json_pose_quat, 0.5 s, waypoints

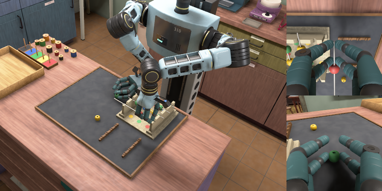R 402 -74 49, 92 -33 -23, -34 -94 0, 16, tips 19 -16 131, 19 16 131, -19 17 131, -19 -18 131. L 515 174 143, 0 5 -100, 100 0 0, 0, tips 19 8 131, 19 -8 131, -19 -7 130, -19 8 131. Base. Camera 1174 576 949, -62 -41 -67, -61 79 8
{"right": {"position": [0.402, -0.074, 0.049], "rotation": [0.106, 0.771, -0.136, 0.613], "gripper": 0.016, "thumb": [0.019, -0.016, 0.131], "index": [0.019, 0.016, 0.131], "middle": [-0.019, 0.017, 0.131], "ring": [-0.019, -0.018, 0.131]}, "left": {"position": [0.515, 0.174, 0.143], "rotation": [0.018, -0.707, -0.706, -0.016], "gripper": 0.000, "thumb": [0.019, 0.008, 0.131], "index": [0.019, -0.008, 0.131], "middle": [-0.019, -0.007, 0.130], "ring": [-0.019, 0.008, 0.131]}, "base": [0.000, 0.000, 0.000]}

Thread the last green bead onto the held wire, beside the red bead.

{"right": {"position": [0.402, -0.074, 0.042], "rotation": [0.108, 0.771, -0.135, 0.613], "middle": [-0.019, 0.012, 0.129], "ring": [-0.019, -0.011, 0.129]}, "left": {"thumb": [0.019, 0.003, 0.129], "index": [0.019, 0.000, 0.127], "middle": [-0.019, -0.003, 0.129], "ring": [-0.019, 0.003, 0.129]}}
